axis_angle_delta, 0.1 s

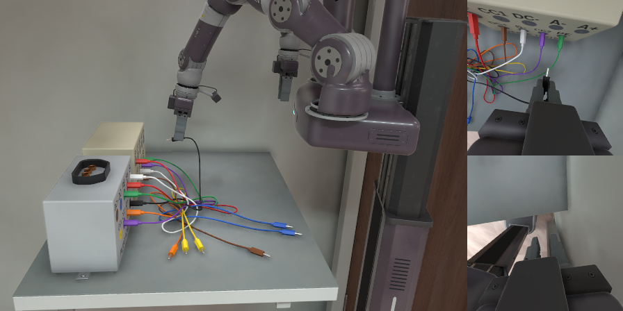R 199 -311 233, 4 2 -100, 29 -96 -1, 25. L 486 -68 145, 16 4 -99, 21 -98 0, 12. Base. Camera 131 1083 524, 15 -93 -34, -98 -17 4

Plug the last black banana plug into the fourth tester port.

right position: 0.0 0.0 0.0; rotation: -0.49 0.87 0.04 0.1
left position: 3.8 0.5 -0.8; rotation: 0.22 -0.88 0.42 7.2; gripper: 0.0
base: 0.0 0.0 0.0
